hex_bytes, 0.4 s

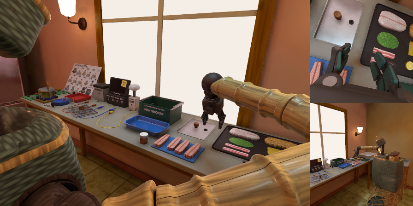R 296 350 825, 24 89 38, 84 0 -55, 63. Camera 1335, 1 31 95, 100 -3 0

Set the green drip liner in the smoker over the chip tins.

5BFC3680A7FB85E7E8705
